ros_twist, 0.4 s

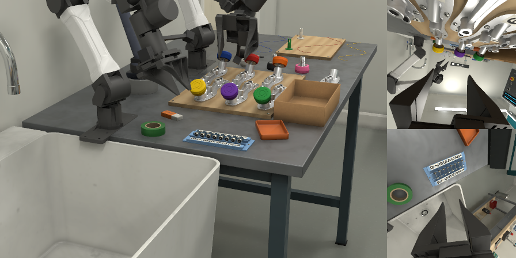R 279 -330 138, 47 -14 -87, 87 -9 49, 33. L 259 90 112, 8 -96 -27, 100 9 0, 75. Camera 862 -1666 604, -36 86 -36, 92 38 0

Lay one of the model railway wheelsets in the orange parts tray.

right_twist: {linear: {x: 0.074, y: 0.021, z: -0.022}, angular: {x: -0.52, y: 0.01, z: 0.83}}
right_gripper: {position: 0.033}
left_twist: {linear: {x: 0.000, y: 0.000, z: 0.000}, angular: {x: 0.00, y: 0.00, z: 0.00}}
left_gripper: {position: 0.075}
